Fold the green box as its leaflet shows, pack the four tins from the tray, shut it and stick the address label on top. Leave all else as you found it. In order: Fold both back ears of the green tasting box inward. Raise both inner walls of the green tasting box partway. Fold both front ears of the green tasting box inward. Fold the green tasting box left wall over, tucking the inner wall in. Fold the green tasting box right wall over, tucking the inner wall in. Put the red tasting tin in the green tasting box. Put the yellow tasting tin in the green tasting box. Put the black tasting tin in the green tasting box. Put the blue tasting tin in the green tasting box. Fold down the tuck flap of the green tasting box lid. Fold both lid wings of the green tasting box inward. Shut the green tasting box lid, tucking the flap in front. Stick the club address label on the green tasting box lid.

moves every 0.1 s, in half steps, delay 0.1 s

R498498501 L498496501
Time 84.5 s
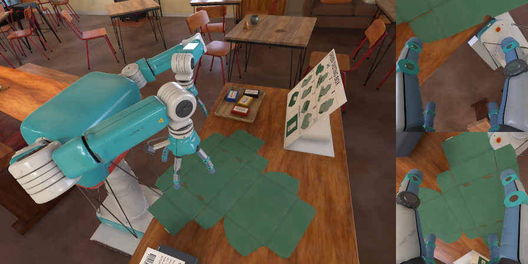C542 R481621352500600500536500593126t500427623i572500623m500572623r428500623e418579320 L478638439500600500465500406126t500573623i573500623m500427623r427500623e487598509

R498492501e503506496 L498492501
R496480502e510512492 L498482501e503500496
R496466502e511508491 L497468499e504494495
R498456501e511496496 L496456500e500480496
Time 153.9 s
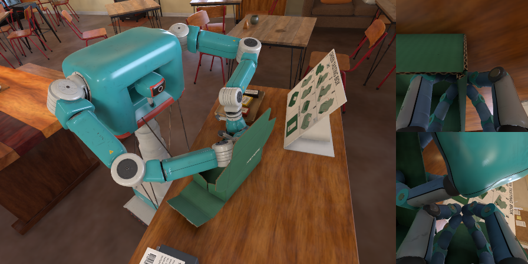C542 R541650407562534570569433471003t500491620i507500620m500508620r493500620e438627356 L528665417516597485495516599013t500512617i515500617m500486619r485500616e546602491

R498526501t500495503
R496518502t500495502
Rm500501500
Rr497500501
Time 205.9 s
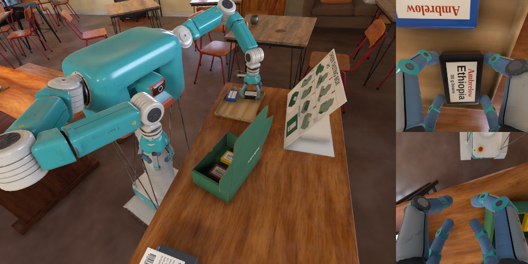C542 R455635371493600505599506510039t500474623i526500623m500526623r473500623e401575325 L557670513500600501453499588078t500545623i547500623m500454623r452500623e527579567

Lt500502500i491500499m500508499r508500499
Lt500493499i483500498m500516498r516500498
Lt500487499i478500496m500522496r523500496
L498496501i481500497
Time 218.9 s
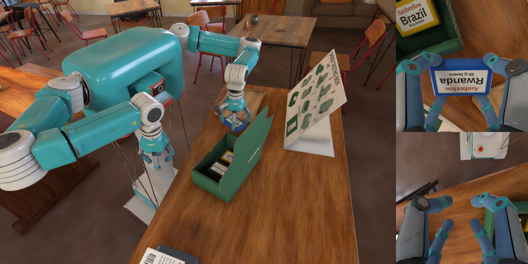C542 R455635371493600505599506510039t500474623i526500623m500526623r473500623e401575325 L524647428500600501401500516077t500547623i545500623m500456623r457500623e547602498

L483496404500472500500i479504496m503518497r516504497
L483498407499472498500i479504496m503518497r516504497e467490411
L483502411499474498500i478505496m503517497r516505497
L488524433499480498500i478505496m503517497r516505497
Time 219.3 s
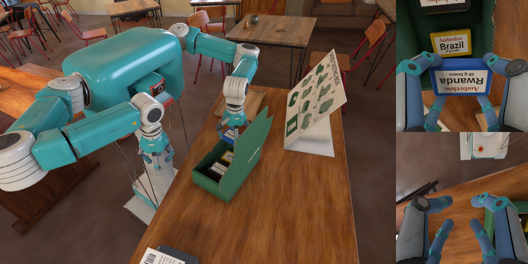C542 R455635371493600505599506510039t500474623i526500623m500526623r473500623e401575325 L521647407500600501400500494077t500547623i545500623m500456623r457500623e541602478

L495562471t500488499i478505496m503517497r515505497
L499578498i478505496m503517497r515505497
L497564504i478505495m503517497r515505497
L498540501i478505495m503517497r515505497
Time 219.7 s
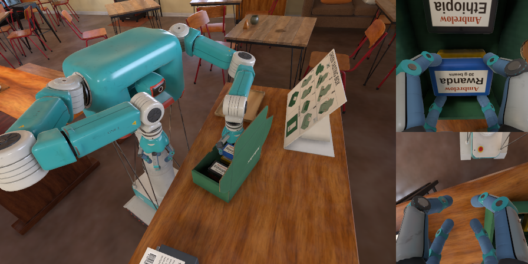C542 R455635371493600505599506510039t500474623i526500623m500526623r473500623e401575325 L520661400500600501401500488077t500547623i545500623m500456623r457500623e535607470

L498524501i479505496m503517497r515505497
L499512503i479505496m503517497r515505497
Li479505496m503517497r516505497
Li479505497m503517498r515505498
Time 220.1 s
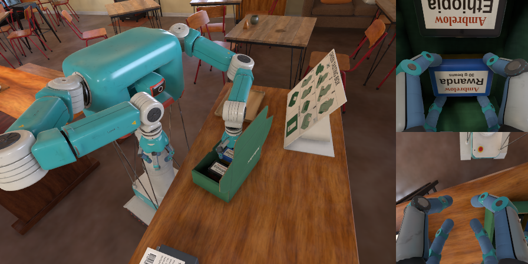C542 R454635371493600505599506510039t500474623i526500623m500526623r473500623e401575325 L520665400500600501401500488077t500546623i545500623m500456623r457500623e534610470

Li479505497m503517498r515505498
Li479505497m503517498r515505498
Lt500494499i489503499m502509499r508503499
L499504503t500501500i499500500m500501500r501500500
L499502503t500502500i501500500m500499500r499500500
L499498503t500502500i502500500m500498500r498500500
L499472503t500503500i503500500m500497500r496500500
L498428501t500505500i506500500m500493500r492500500
L499414498500508500500t500505500i506500500m500493500
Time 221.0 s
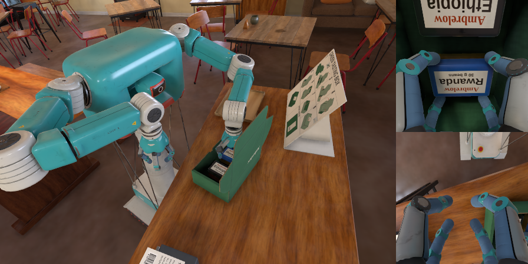C542 R455635371493600506599506510039t500474623i526500623m500526623r473500623e401575325 L520663401500600501401500488084t500550623i548500623m500453623r454500623e535609471

L498436501498522501500t500501500i503500500m500496500e509462500
L499462503496532500500m500499500r499500500
L500472500496536500500
L498474501497536499500
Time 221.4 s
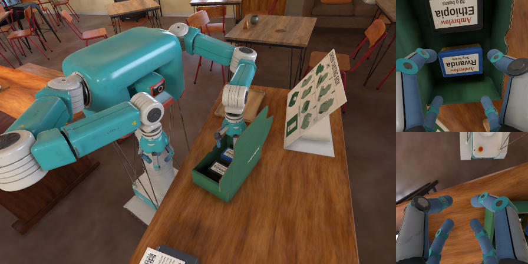C542 R455635371493600505599506510039t500474623i526500623m500526623r473500623e401575325 L520649400500600499400500502092t500553623i553500623m500447623r448500623e537602471

L498474501497538499500
L498476505496538500500
L496480514496538500500
L495484519496536500500
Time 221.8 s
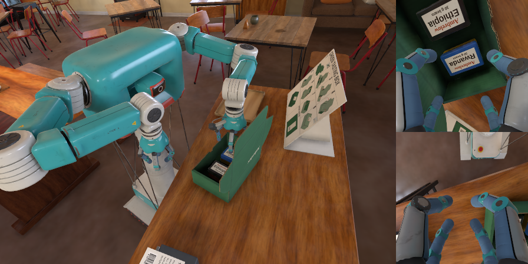C542 R455635371493600506599506510039t500474623i526500623m500526623r473500623e401575325 L520644401500600497405501530092t500552623i553500623m500447623r448500623e538599472

L493484520497536499500
L493484520497538499500
L493484520496538500500
L495484519496536502500
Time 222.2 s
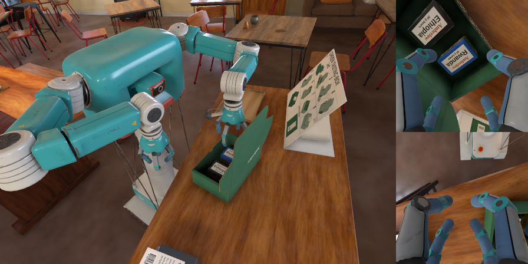C542 R455635371493600506599506510039t500474623i526500623m500526623r473500623e401575325 L519641405499600494417502556092t500552623i553500623m500447623r448500623e540598476

L495484519498536501500
L495484519497536499500
L493484520496538500500
L494484522496538500500
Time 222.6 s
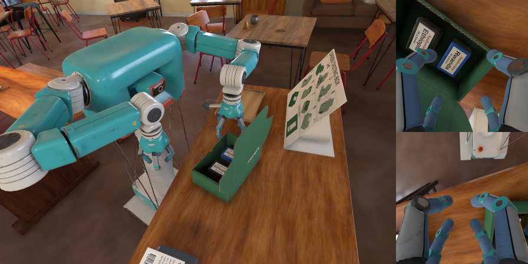C542 R455635371493600506599506510039t500474623i526500623m500526623r473500623e401575325 L517638409497600492436504577092t500552623i553500623m500447623r448500623e542597480

L495484519496536500500
L495484519497536499500
L493484520497536499500
L493484520496536500500
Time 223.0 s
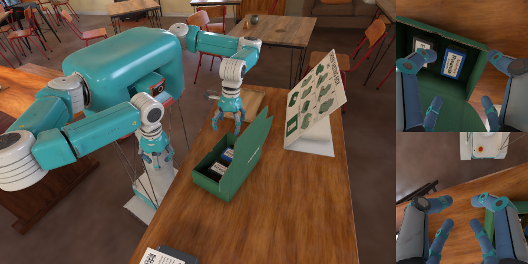C542 R455635371493600506599506510039t500474623i526500623m500526623r473500623e401575325 L516636413494599491461506592092t500552623i553500623m500447623r448500623e544596484

L495484519496538500500
L494488515498530501500
L498492508
L499496503500502500500
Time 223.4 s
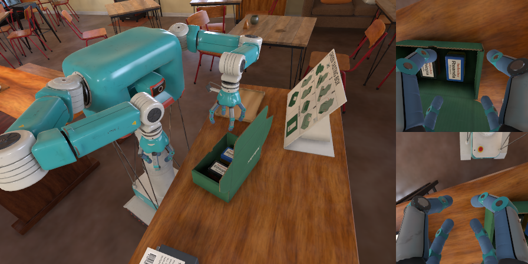C542 R455635371493600505599506510039t500474623i526500623m500526623r473500623e401575325 L515633417491599490486509599092t500552623i553500623m500447623r448500623e545595487

hold
hold
L503460485496500500500t500491500i491500500m500509500r510500500e500474491
L509424467490500503500t500488500i487500500m500512500r513500500
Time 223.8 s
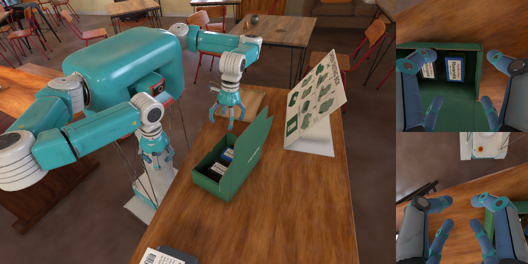C542 R455635371493600505599506510039t500474623i526500623m500526623r473500623e401575325 L515632417491599490487509599091t500552623i552500623m500448623r448500623e545595488

L512410464488500502500i488500500m500512500r513500500
R504500503502500499500 L512412464489500501500t500494500i488500500m500512500r512500500
R530512518506498490500 L512410464490500503500t500490500i488500500m500512500r512500500
R558524534509498479500 L511414462489500504500t500488500i488500500m500512500r512500500
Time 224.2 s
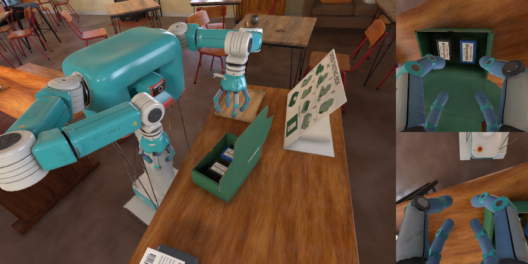C542 R456635371494600506599505510039t500474623i526500623m500526623r473500623e401575325 L518613408489598482487517598064t500540623i538500623m500462623r463500623e545586483

R572530543512498475500 L516420459488500502500t500489500i495500500m500505500r504500500
R573530542512498473500e539534508 L523430455488500502500t500494500i495500500m500505500r504500500
R572530540512498473500e533536507 L534454442488500502500t500498499i497500499m500504499r503500499
R570530539513498474500e536540512 L545480429489500501500t500494498i489500497m500511497r511500497
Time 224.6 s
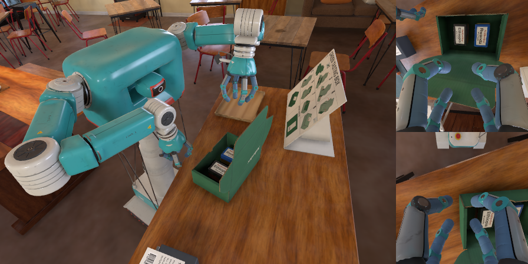C542 R472642380513598515598485511039t500474623i526500623m500526623r473500623e409582326 L523597398487595473487525596044t500528623i529500623m500471623r471500623e541578477

R572530540512498475500e537542514 L551492424489500501500t500498499i498500499m500503499r502500499
R567530538510498476500e532540512 L548494430489500501500t500493498i493500498m500508498r507500498
R539534524507498484500 L530508458494500501500t500502501i503500502m500497502r496500502
R511536508 L509518488
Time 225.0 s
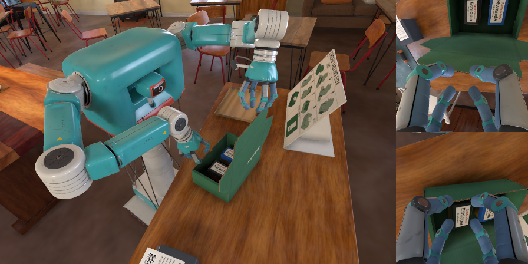C542 R487650389529593524594468511039t500474623i526500623m500526623r473500623e417591329 L533595382484593466487532594031t500522621i522500621m500478621r478500621e535575467

R500542500 L499532503
R498546501499502498500 L497542504
R498542501 L499540503
R498532501 L498530501m500499500
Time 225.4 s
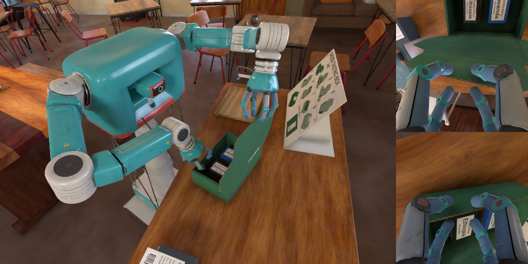C542 R488660389530592524594466510039t500474623i526500623m500526623r473500623e418598330 L534603382485593466487532594039t500526623i526500623m500474623r474500623e536579467

R498514501 L497516504
R498502501
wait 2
Rt500505500i496500500m500495500r505500500 Lt500496500i495500500m500506500r505500500
L498496501
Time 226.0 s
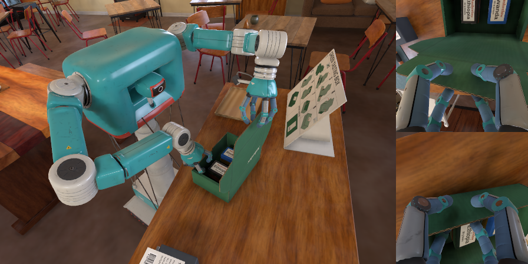C542 R488663389531592524594466510039t500474623i526500623m500526623r473500623e418601330 L534607382485593466487532594040t500526623i526500623m500473623r473500623e536582468

Rt500505500i496500500m500495500 Lt500495500i495500500m500506500r505500500
Rt500505500i496500500m500495500r505500500 Lt500496500i495500500m500506500r505500500
Rt500505500i496500500m500495500r505500500 Lt500496500i495500500m500506500r505500500
Rt500505500i496500500m500495500r505500500 Lt500496500i495500500m500506500r505500500
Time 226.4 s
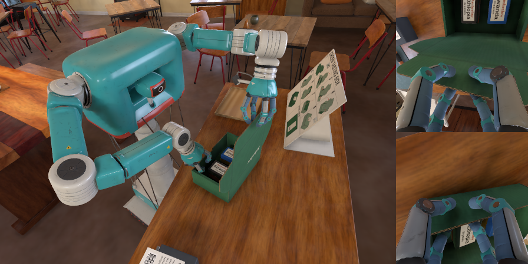C542 R488663389531592524594466510027t500480623i522500623m500521623r478500623e418601330 L534607382485593466487532594028t500521623i521500623m500480624r479500623e536582468

Rt500505500i496500500m500495500r505500500 Lt500496500i494500500m500506500r505500500
Rt500505500i496500500m500495500r505500500 Lt500496500i494500500m500506499r505500500
Rt500505500i495500500m500494500r505500500 Lt500496501i494500500m500506500r505500500
Rt500505500i495500500m500494500r505500500 Lt500496501i494500500m500506500r506500500
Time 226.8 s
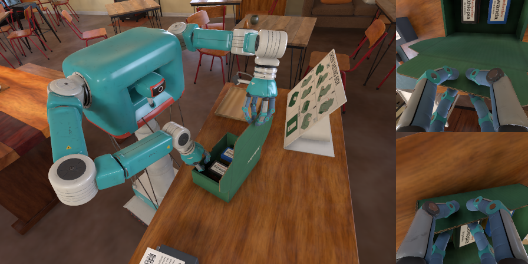C542 R488663389531592524594466510015t500486623i517500623m500515623r484500623e418601330 L534607382485593466487532594016t500516623i514500624m500487624r484500623e536582468

Rt500505500i495500500m500494500r505500500 Lt500495500i494500500m500506500r506500500
Rt500505500i495500500m500494499r505500500 Lt500494499m500507499r506500499
Rt500500499i495500500m500499499r506500500 Lt500498499i499500499m500501499r506500499
Ri495500500r501500500 Lt500498499i497500498m500503498r503500499
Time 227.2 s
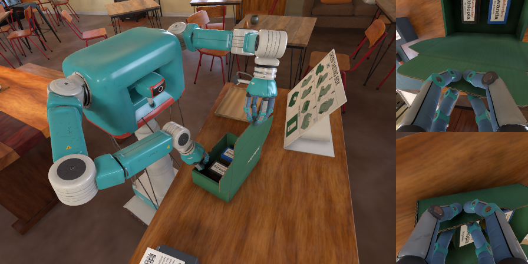C542 R488663389531592524594466510006t500491624i512500623m500511624r489500624e418601330 L533607382485593466487532594007t500511624i510500625m500491625r490500624e536582468

Rt500500499i495500500 Lt500492496i487500493m500513493r510500495
Rt500505498i495500497m500493497r507500496 Lt500486492i478500487m500522486r518500488
Rt500511494i487500491m500483491r517500490 Lt500482489i473500482m500527481r524500483
Rt500516490i479500484m500476484r525500483 Lr523500483
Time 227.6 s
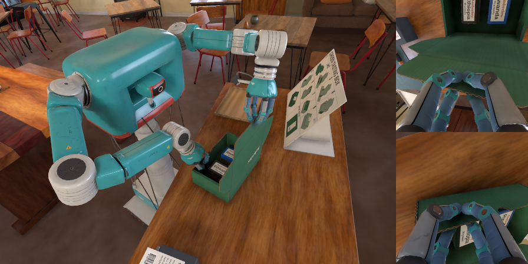C542 R488663389531592524594466510006t500491623i508500623m500510624r491500624e418601330 L534607382485593466487532594003t500509623i508500623m500492624r493500623e536582468

Rt500516490i478500484m500475483r526500483 L494496506493500492500
Rr524500483 L484496513485500481500
Rm500477484 L475498521478500473500t500485490
Ri478500484 L468502525477500471500e527506549
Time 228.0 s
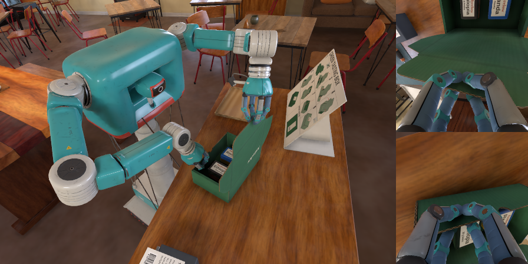C542 R488663389530592524594466510002t500493622i508500622m500508623r492500623e418601330 L532607383493591459490540591003t500508623i508500624m500493624r493500623e539583471

L466504526477500471500
L467508527477500471500
R498496501 L468512525477500471500
L471514523479500470500
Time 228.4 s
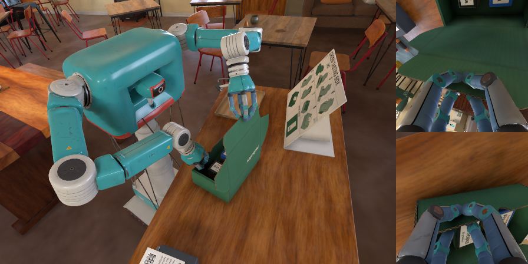C542 R488663389530592524594466510002t500493622i507500622m500508623r492500623e418601330 L525608388512582444501557582003t500508622i508500624m500492624r493500623e544585482

L477516520479500470500
L479520516479500470500
L483522514479500470500
L484526513479500470500
